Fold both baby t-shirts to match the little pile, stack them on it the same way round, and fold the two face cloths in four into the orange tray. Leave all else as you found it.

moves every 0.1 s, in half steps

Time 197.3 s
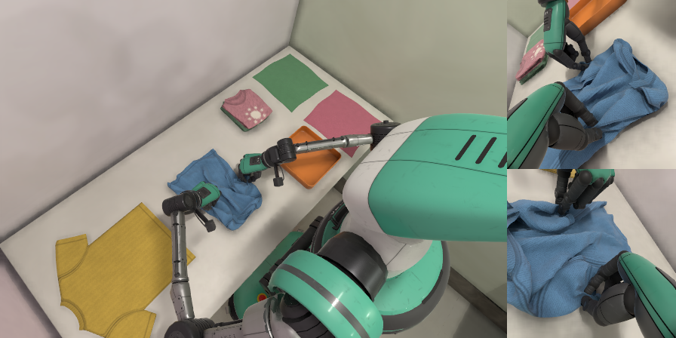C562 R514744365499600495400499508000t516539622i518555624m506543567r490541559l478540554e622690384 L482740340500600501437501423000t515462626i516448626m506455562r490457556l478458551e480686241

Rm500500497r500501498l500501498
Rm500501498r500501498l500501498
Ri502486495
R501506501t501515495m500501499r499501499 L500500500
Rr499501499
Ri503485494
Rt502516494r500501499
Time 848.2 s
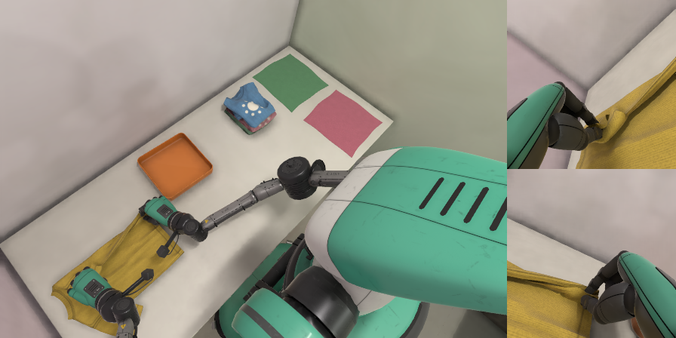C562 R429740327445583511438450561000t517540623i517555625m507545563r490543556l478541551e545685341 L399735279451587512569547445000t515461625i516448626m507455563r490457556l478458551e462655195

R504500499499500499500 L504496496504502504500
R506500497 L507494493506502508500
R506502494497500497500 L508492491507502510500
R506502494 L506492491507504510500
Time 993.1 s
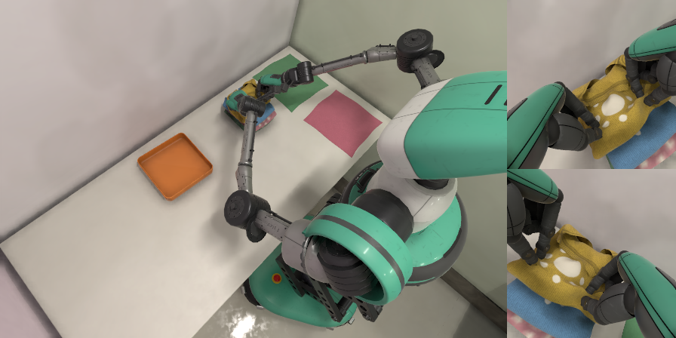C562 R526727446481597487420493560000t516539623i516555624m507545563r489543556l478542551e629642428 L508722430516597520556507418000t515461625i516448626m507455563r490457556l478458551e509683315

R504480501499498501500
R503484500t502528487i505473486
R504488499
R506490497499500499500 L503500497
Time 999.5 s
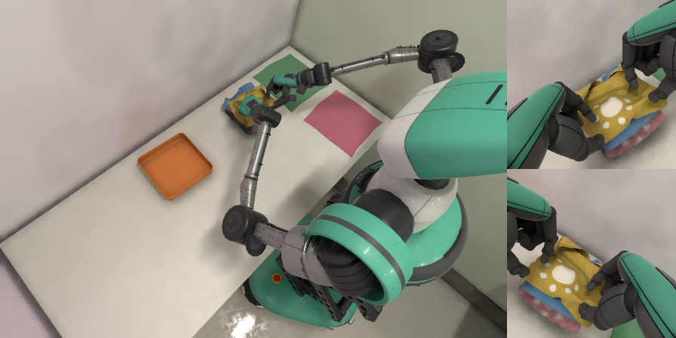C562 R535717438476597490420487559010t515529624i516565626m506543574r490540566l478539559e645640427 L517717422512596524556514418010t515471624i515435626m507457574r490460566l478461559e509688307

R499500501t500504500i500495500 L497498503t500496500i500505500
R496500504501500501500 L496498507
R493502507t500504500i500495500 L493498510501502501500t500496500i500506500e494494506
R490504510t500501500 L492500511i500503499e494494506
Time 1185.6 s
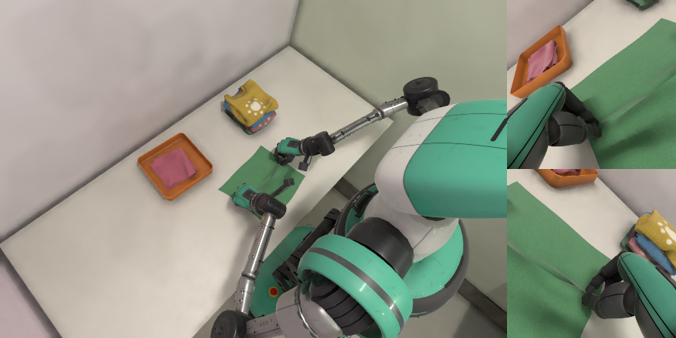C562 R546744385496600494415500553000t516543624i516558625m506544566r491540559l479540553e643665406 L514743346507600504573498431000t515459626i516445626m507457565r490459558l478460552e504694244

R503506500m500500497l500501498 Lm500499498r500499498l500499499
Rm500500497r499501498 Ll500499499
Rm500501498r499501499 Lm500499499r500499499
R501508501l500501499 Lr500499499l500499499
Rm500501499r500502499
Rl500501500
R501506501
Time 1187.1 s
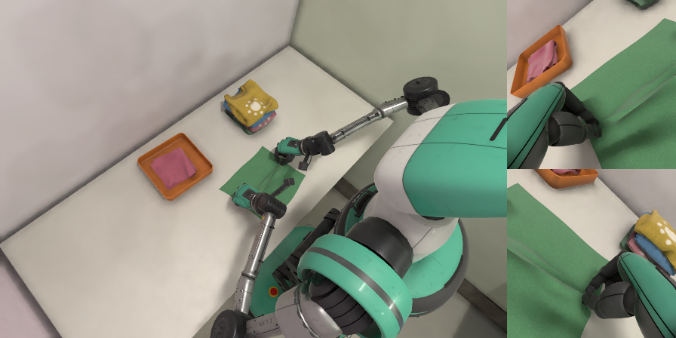C562 R546743385497600494415501553000t516543624i516558625m507545563r490543556l478542551e643665406 L514743346507600504573498431000t515459626i516445626m507455563r490457556l478458551e504694245

R497476500t503529485 L499476501500500503500
R496470501500502500500 L497470503
R494468503 L496468504501500501500
R493466504 L494470506
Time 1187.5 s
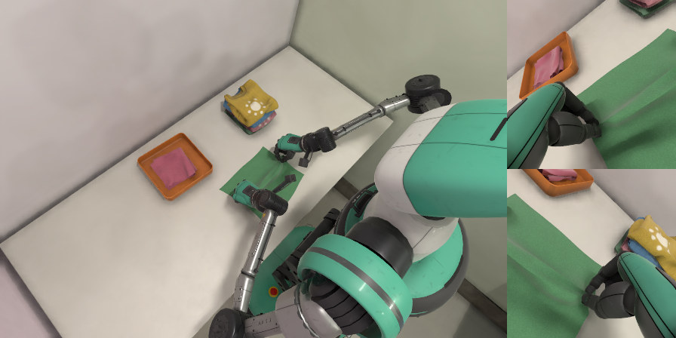C562 R545737385497600494416500554000t516543624i516558625m507545563r490543556l478542551e643663407 L514737347505600505573499431000t515459626i516445626m507455563r490457556l478458551e503693245

R492468506 L494470506501500501500
R492468506501500501500 L493468507503500503500
R490468507 L492468509
R490468510501500504500 L490468510503500503500
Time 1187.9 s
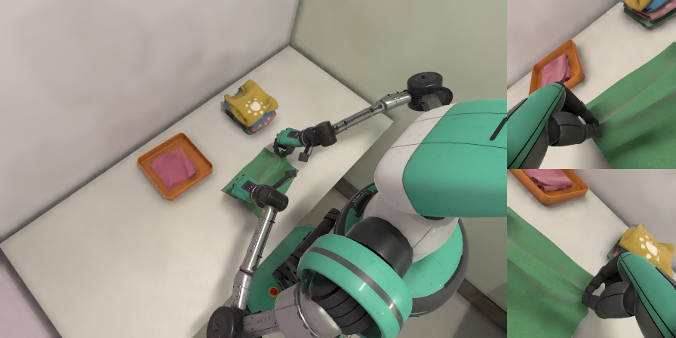C562 R543730387496600495416499554000t516543624i516558625m507545563r490543556l478542551e643661408 L512730348504600506573501431000t515459626i516445626m507455563r490457556l478458551e502693247

R489470511 L489470511
R487470513503500503500 L487472513500500503500
R485470513503500503500 L486472514501500504500
R485472513 L486472514503500503500
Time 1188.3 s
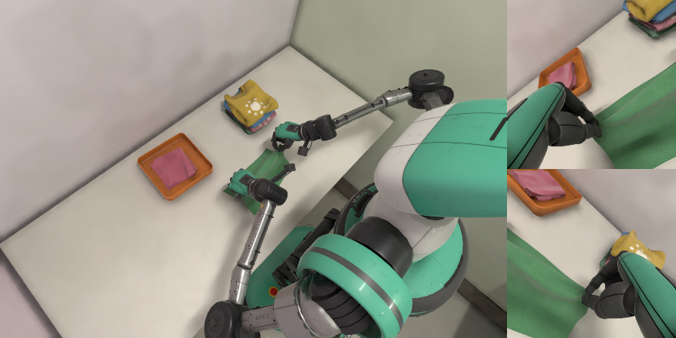C562 R540724389494600496416497554000t516543624i516558625m507545563r490543556l478542551e643659408 L509724351502600507573504431000t515459626i516445626m507455563r490457556l478458551e501692249

R486474514500500503500 L486472514
R485474516 L485474513501500501500
R485476516501500501500 L483476514
R483476514501500501500 L483476517501500501500e486492517
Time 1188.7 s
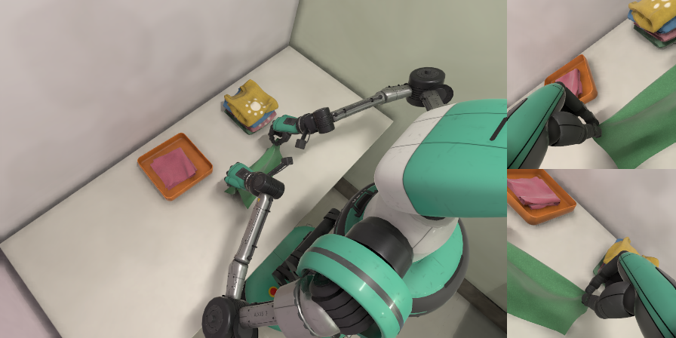C562 R537719392492600497416495554000t516543624i516558625m507545563r490543556l478542551e642658409 L506719354501600508573505432000t515459626i516445626m507455563r490457556l478458551e499692252

R482476516501500501500e487488507 L483478517
R482476519 L482478516501500501500
R482478519501500501500 L480478517
R482480519 L482480519
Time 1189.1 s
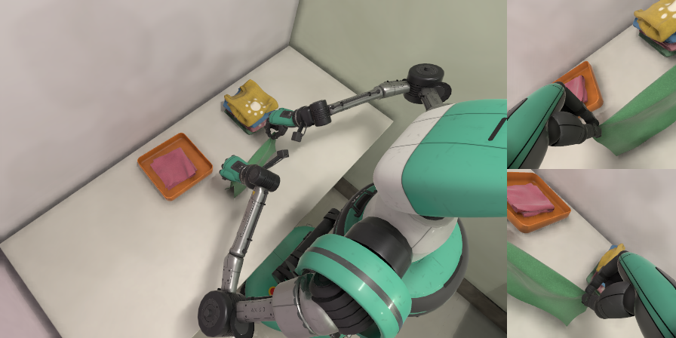C562 R533715396492600497416494554000t516543624i516558625m507545563r490543556l478542551e640656410 L502715357500600509573506431000t515459626i516445626m507455563r490457556l478458551e497690256

R483484517 L483484517
R486486514 L486486514501500501500
R489490509 L490490510
L494494506
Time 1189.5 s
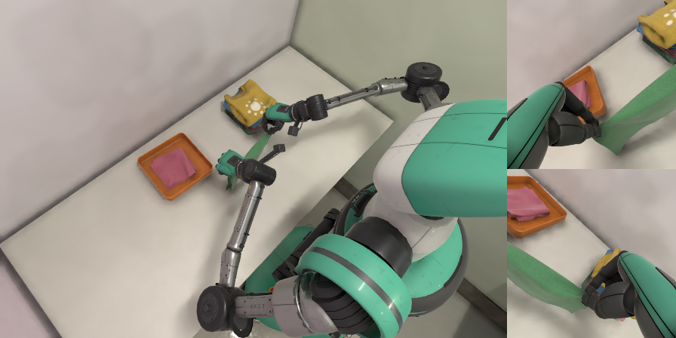C562 R530712398492600497416494554000t516543624i516558625m507545563r490543556l478542551e638655411 L499712360500600509573506432000t515459626i516445626m507455563r490457556l478458551e496690259

R499498501
hold
hold
hold
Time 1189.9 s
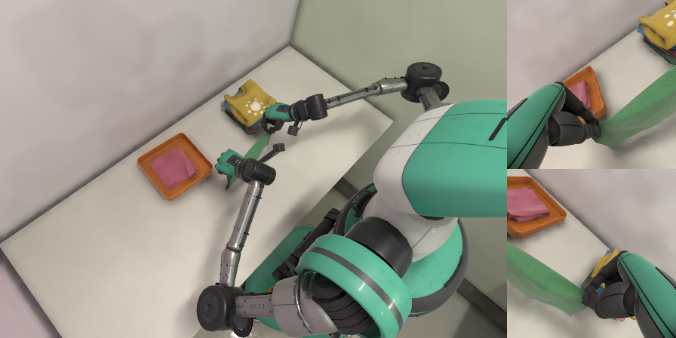C562 R530712398492600498416494554000t516543624i516558625m507545563r490543556l478542551e637655411 L499712360500600509573507432000t515459626i516445626m507455563r490457556l478458551e496689259

hold
hold
hold
hold
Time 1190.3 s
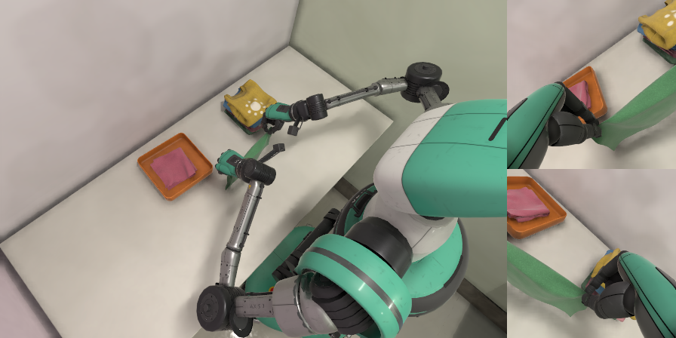C562 R530712398492600498416494554000t516543624i516558625m507545563r490543556l478542551e637655411 L499712360500600509573507432000t515459626i516445626m507455563r490457556l478458551e496689259

hold
hold
hold
hold
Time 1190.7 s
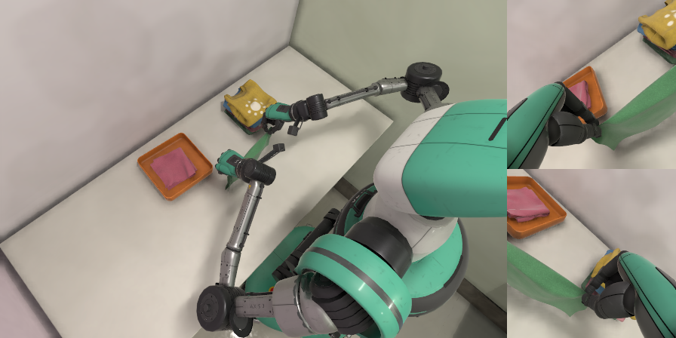C562 R530712398492600498416494554000t516543624i516558625m507545563r490543556l478542551e637655411 L499712360500600509573507432000t515459626i516445626m507455563r490457556l478458551e496689259

L501500499
R503504497 L503504497
R504510496 L504510496
R507516493 L506516494499500499500
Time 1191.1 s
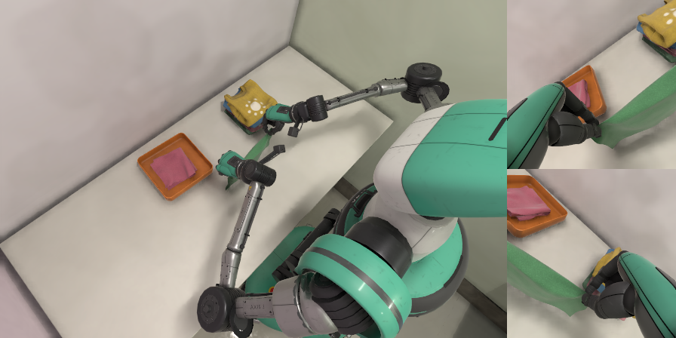C562 R531714398492600497416494554000t516543624i516558625m507545563r490543556l478542551e638655411 L500714360500600509573507432000t515459626i516445626m507455563r490457556l478458551e496690258

R508516491 L508518491
R513516487 L514516488500500497500
R515514484499500499500 L517512486500500497500
R517512483497500497500 L517510483497500497500
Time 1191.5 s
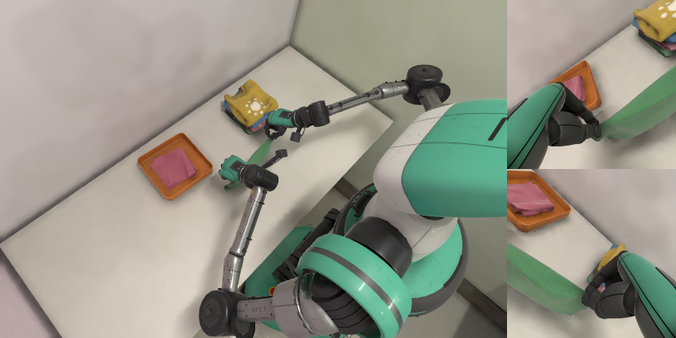C562 R533717395492600497416495554000t516543624i516558625m507545563r490543556l478542551e639657410 L503717357502600509573505432000t515459626i516445626m507455563r490457556l478458551e498691256

R518508481 L518510481
R519508480497500497500 L519508480497500497500
R521508478 L519506480
R519508480497500497500 L521508478497500497500
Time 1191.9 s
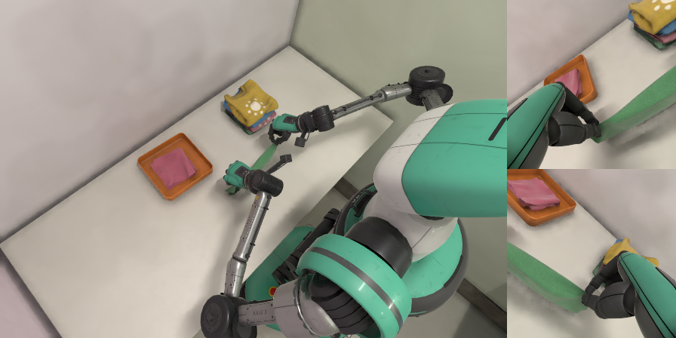C562 R538719391493600495416497554000t516543624i516558625m507545563r490543556l478542551e641657410 L507719353503600507573503431000t515459626i516445626m507455563r490457556l478458551e499691253

R519508480 L521510481497500497500
R518510481499498496500 L518512481497500497500
R520514483499500496500 L518512481497500497500
R518514481497500497500 L518512481497500497500
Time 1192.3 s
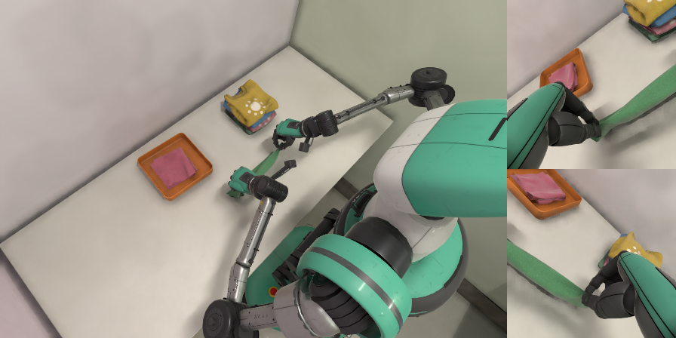C562 R542721388496600494416500554000t516543624i516558625m507545563r490543556l478542551e643658409 L511721349505600505573500432000t514459626i516445626m507455563r490457556l478458551e500692251

R518514481497500497500e506496500 L520512483497500497500
R518514481 L520514483497500497500e501498490
R517514483499500496500 L517516483
R517516483 L515516484497500497500t505462482
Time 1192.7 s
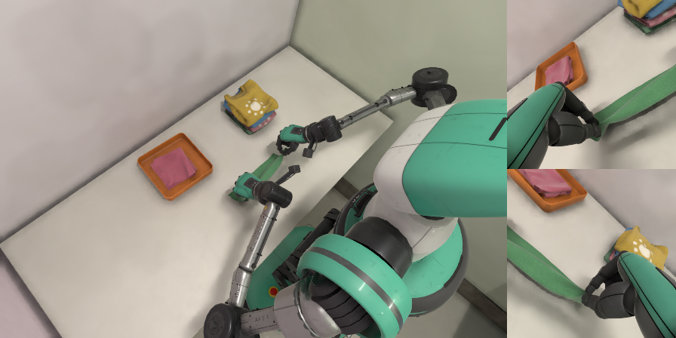C562 R545724384498600493416502554000t516543624i516558625m507545563r490543556l478542551e645657409 L514724346507600504573498432000t514459626i516445627m507455563r490457556l478458551e501692248

R515518484497500497500 L515516484
R517518486497500497500 L517516486497500497500
R515520487 L517518486
R514520486500500497500 L515520487499500499500
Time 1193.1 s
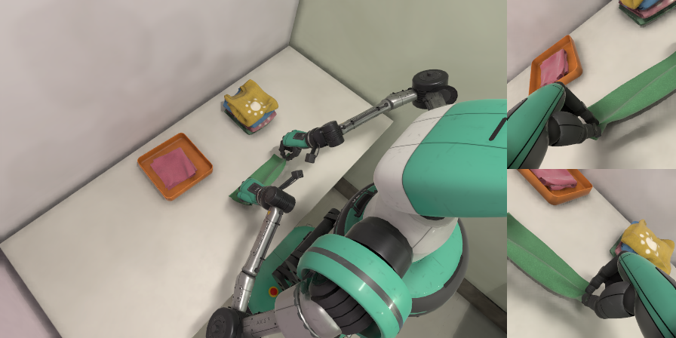C562 R549728381499600491416504554000t516543624i516558625m507545563r490543556l478542551e646658408 L518728343508600502573495432000t515458626i516445627m507455563r490457556l478458551e502693246

R514522486 L514522486499500499500
R513522487499500499500 L513522487497500497500
R513522487497500497500 L513524487
R513524487 L513524487
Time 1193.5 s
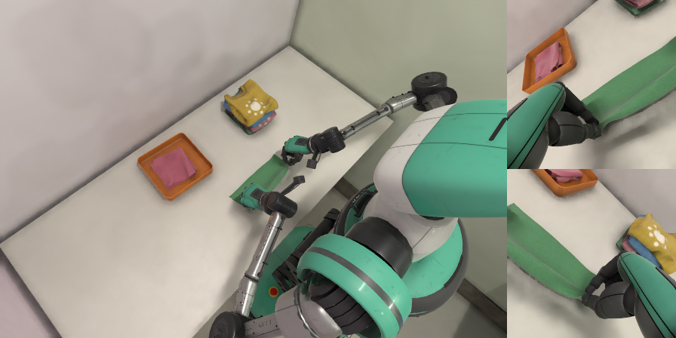C562 R551732378501600490416506554000t516543624i516558625m507545563r490543556l478542551e647660407 L521733341510600501573493432000t514458626i516445627m507455563r490457556l478458551e504693244

R511524489 L511522489
R510524490 L511524489
R510524490 L510524490
R510524493 L508524491i507536481
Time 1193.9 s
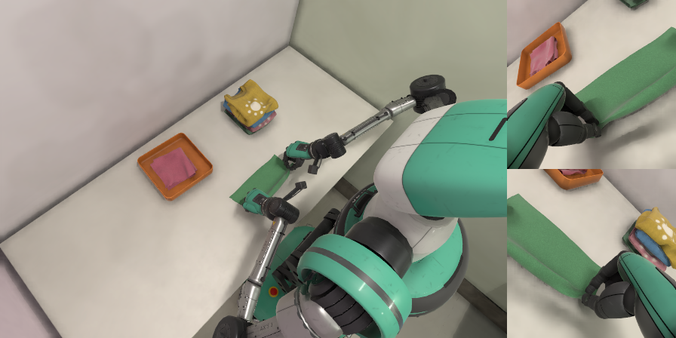C562 R553737376501600490416506554000t516543624i516558625m507545563r490543556l478542551e647662406 L523737339510600501573493432000t514458626i516445627m507455563r490457556l478458551e505694241

R510522493 L507522493
R506518494 L506518494
R503512494 L504512496
R501506499
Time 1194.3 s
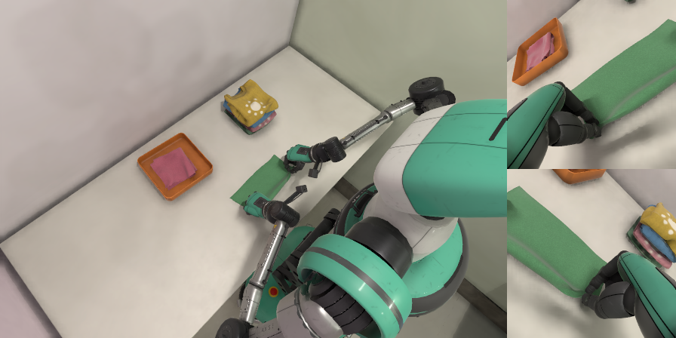C562 R555741375501600490416506554000t516543624i516558625m507545563r490543556l478542551e647664406 L524741337510600501573493432000t515458626i516445627m507455563r490457556l478458551e506694240

R501502499 L501502499
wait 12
Rt502522489i504478490m500500502r500499501l501499501 Lt503471487i505528486m500500502r500500501l500501501
Rt500503497i501493497m500500504r500498504l501499504 Lt502492496i502509496m500501506r500502506l501502504
Rt499487500i499506500m500497508r500499506l500499505 Lt501511499i499492499m500502508r500502505l500501505
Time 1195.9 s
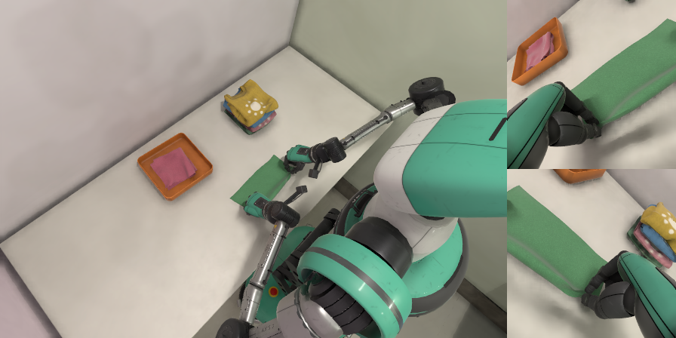C562 R555741375501600490416506554000t517543624i517558625m507545564r490542557l479541552e647664406 L524741337510600501573493432000t515458626i517444627m507456565r490458557l478459552e506694240

Rt498483501i498510501m500499506r500498508l501498507 Lt500514499i498488499m500500506r500502508l501502507
Rt498482501i498512501 Lt500517499i498486499m500500506
Rt499491501i499506501m500500502l500499503 Lt500510500i499492500m500500502r500500504
Rt500498500i500501500m500500502r500500502 Lt500503500i500498500m500500502l500500502
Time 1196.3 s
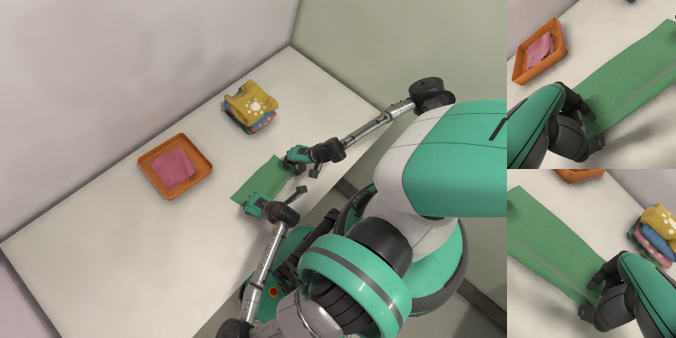C562 R555741375501600490416506554016t515525624i515568625m507544570r490540565l479539559e647664406 L524741337510600501573493432014t515474624i515432625m507457573r490460565l479461559e506694240

Rl500500501 Lm500500501r500500501l500500501
Rm500500502 Li500501500
Rt500501500m499500502
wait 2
Rm500500501
hold
R500492500 L500492500
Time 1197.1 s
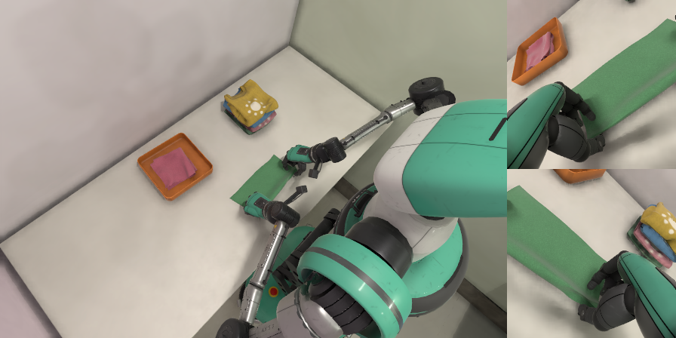C562 R555741375501600490416506554014t515527625i515567625m506543574r490540566l479539560e647664406 L524741337510600501573493432014t515473625i515433625m507457574r490460566l479461560e506694240

R500482500 L501482499
R500472500501500499500 L500472497499502499500
R503468500 L499468499e486492506
R504468504 L497468500499508501500
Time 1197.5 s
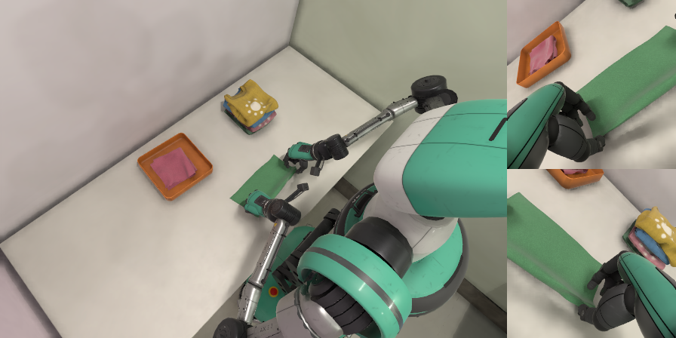C562 R555735375502600491416507554014t515527625i515567625m506543574r490540566l479539560e648662406 L524735337510599500572493431014t515473625i515433625m507457574r490460566l479461560e505693240

R507468513501500501500 L496470501500516503500
R512470520504502501500 L493474502500522503500
R517472528504502501500 L489476503501522501500
R520474534504502501500 L486478503501522501500
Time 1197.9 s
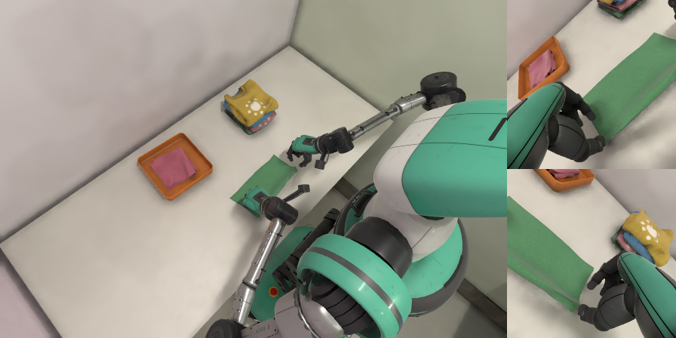C562 R558730380501600493416504555014t515527625i515567625m506543574r490540566l479539560e652658406 L522730337508600499561494421014t515473625i515433625m507457574r490460566l479461560e501690239

R523476542503502503500 L485478504501522501500
R525478543503502503500 L486480506500522503500
R525478546503502503500 L487484507500522503500
R526480545504502501500 L486488509500522503500
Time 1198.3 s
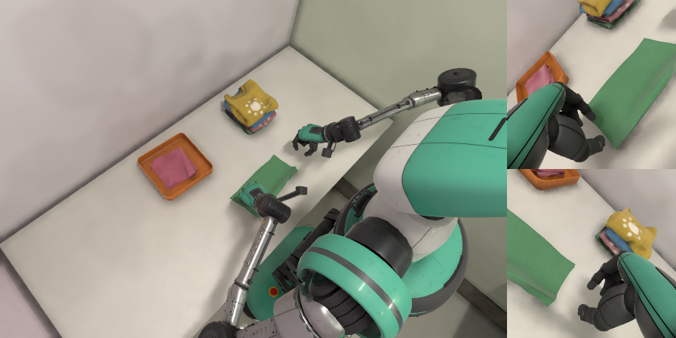C562 R562725390499600496417502556014t515527625i515567625m506543574r490540566l479539560e661652404 L519727339506600498548495412014t515473625i515433625m507457574r490460566l479461560e497685238

R525480543504502501500 L487490507501522501500
R522480541504502501500 L489492509501524501500
R520480539504504501500 L492494509501528501500
R520480539504504501500 L495496511501530501500
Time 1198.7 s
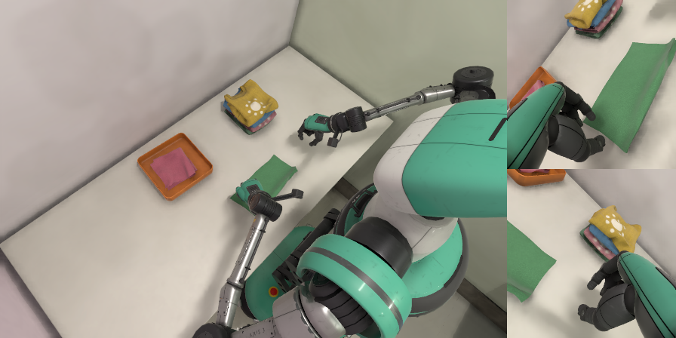C562 R566721398498600499418499558014t515527625i515567625m506543574r490540566l479539560e667646401 L517725340504600497531496405014t515473625i515433625m507457574r490460566l479461560e494682238

R522480538503504503500 L495496511501532501500
R522482538501506501500 L497496511501532501500
R522482538503506500500 L499496513501530501500
R520482539504504501500 L499498516501530501500
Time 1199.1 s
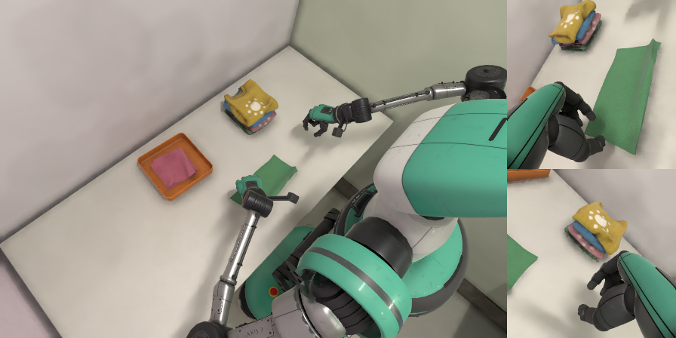C562 R570718406497600501420497560014t515527625i515567625m506543574r490540566l479539560e672642397 L516725343502600497510497401014t515473625i515433625m507457574r490460566l479461560e492679239

R520484539504504501500 L500498517501530501500
R519486538503504500500 L502498516501530501500
R518486534503504500500 L503498514501526501500
R516488529501504501500 L502498513501522501500
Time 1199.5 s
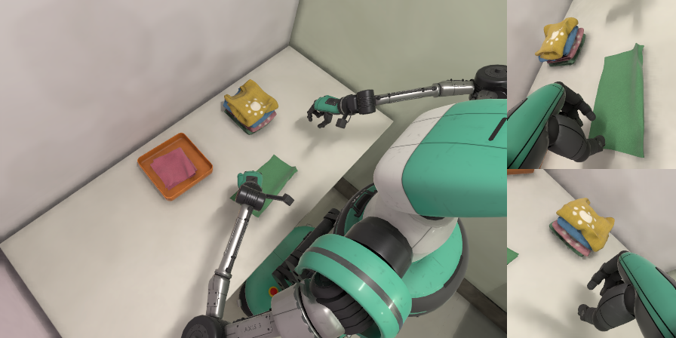C562 R574715414497600503422496562014t515527625i515567625m506543574r490540566l479539560e675639395 L517724346500600498490498401014t515473625i515433625m507457574r490460566l479461560e490678242

R513492521501504501500 L502498510500516500500
R507496513 L502500507500510500500
hold
R500498500
hold
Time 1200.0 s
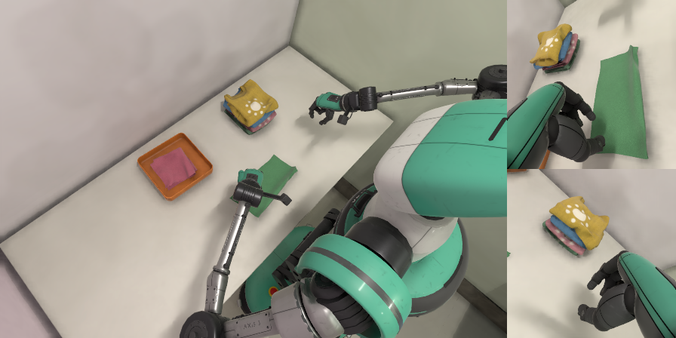C562 R575714416496600503423495563014t515527625i515567625m506543574r490540566l479539560e677638393 L517725348500600498483498401014t515473625i515433625m507457574r490460566l479461560e490678244

Lt500502500i500499500
L504500504501504499500t500505500i500495500
L509500508500508500500
L513502515500514500500
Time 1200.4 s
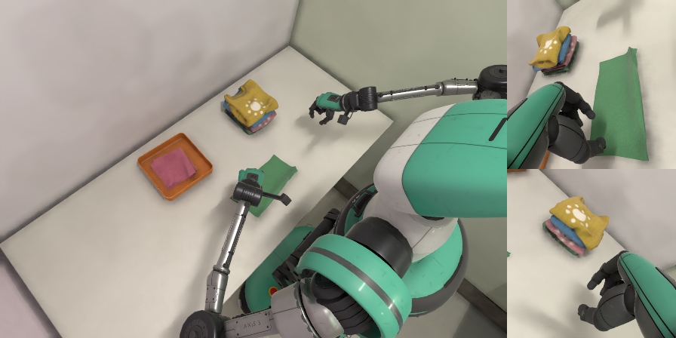C562 R575714416496600503423495563014t515527625i515567625m506543574r490540566l479539560e677638393 L517725348500600498481498402019t515477625i515429625m507457574r490460566l479461560e490678245

L517504520500516500500e496504527
L519508524501520499500
R500500500 L520510525501522501500
L522514524501524501500
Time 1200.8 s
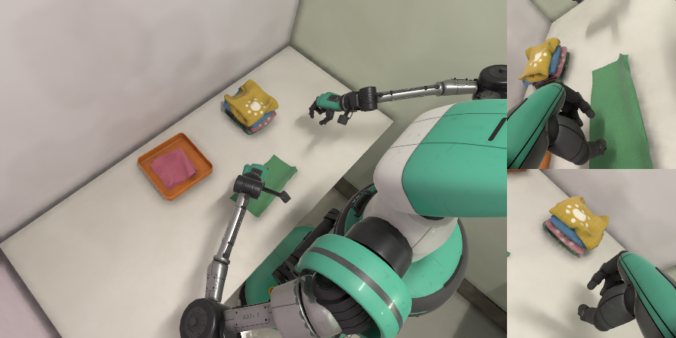C562 R575714416496600503423495563014t515527625i515567625m506543574r490540566l479539560e677638393 L521726353500600498468498405021t515478625i515428625m507457574r490460566l479461560e489680251

L520514522500524500500
L519516521501524499500
L519516521501524499500
L517518520500524500500
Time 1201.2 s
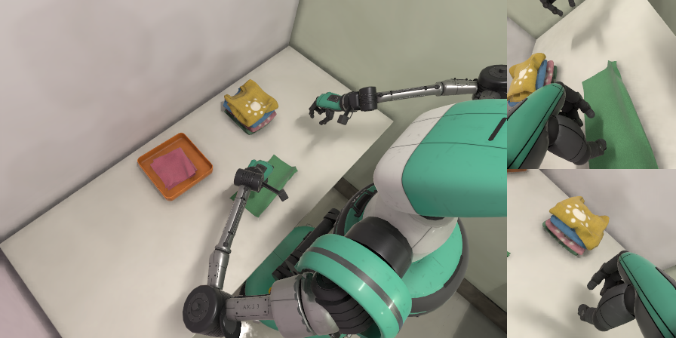C562 R575714416496600503423495563014t515527625i515567625m506543574r490540566l479539560e677638393 L525730358500600499452499412021t515478625i515428625m507457574r490460566l479461560e490682258

L516518518501522501500
L516520518501518501500
L516522515500514500500
L513524513500512500500
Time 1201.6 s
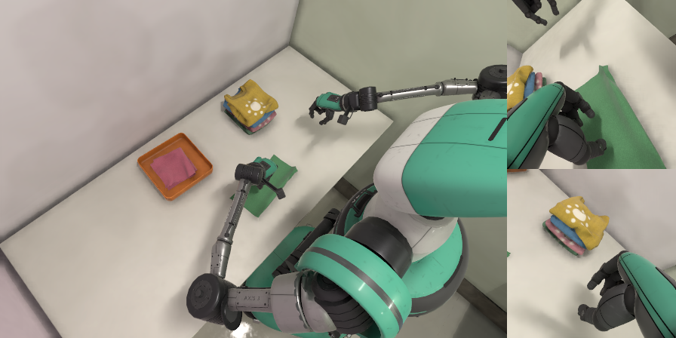C562 R575714416496600503423495563014t515527625i515567625m506543574r490540566l479539560e677638393 L528734362499600499440498420021t515478625i515428625m507457574r490460566l479461560e491684264

L511524511501510499500
L509520508501508499500
L507516507500506500500
L503510503
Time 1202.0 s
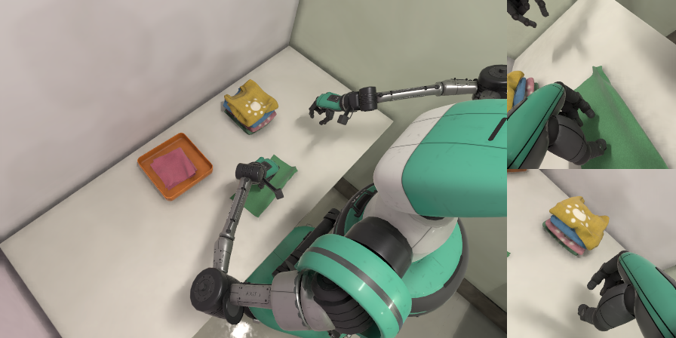C562 R575714416496600503423495563014t515527625i515567625m506543574r490540566l479539560e677638393 L530738364499600499436499424021t515478625i515428625m507457574r490460566l479461560e492685266

L501504501
hold
hold
L500504500
L500508500
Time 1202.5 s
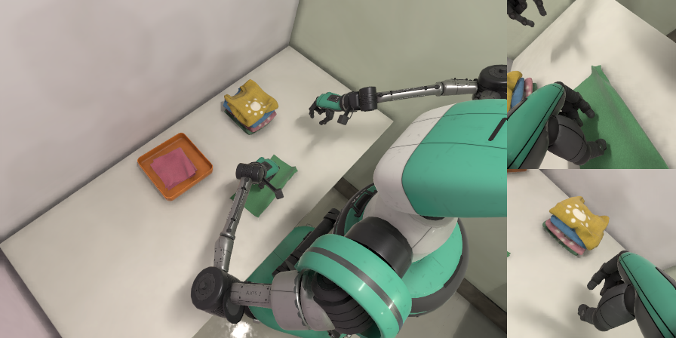C562 R575714416496600503423495563014t515527625i515567625m506543574r490540566l479539560e677638393 L530739364499600499435499424021t515478625i515428625m507457574r490460566l479461560e493685267

L500512500
L500512500
L500512500
L500512500
